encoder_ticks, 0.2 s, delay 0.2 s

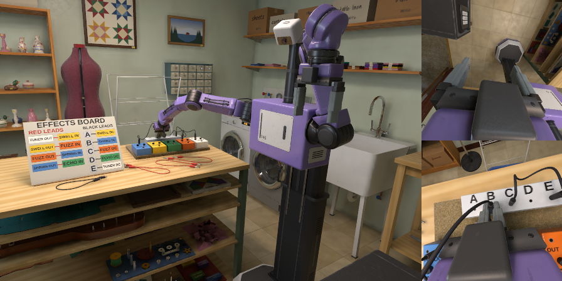R joints 105 36 -60 62 57 -24 15, 323 -883 944, -1 -68 -73, -100 2 0, 11. L joints 170 -20 -47 93 59 -115 -7, 383 396 1303, 0 0 -100, 0 -100 0, 94. Torso joints 775. Base. Camera 966 857 1413, -50 -82 -26, -86 51 3
3243,2462,1369,2752,2697,1774,2224,11,3979,1821,1517,3110,2723,739,1973,94,775,0,0,2048

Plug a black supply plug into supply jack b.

3251,2458,1360,2755,2696,1757,2236,6,3979,1822,1516,3109,2723,738,1973,94,775,0,0,2048
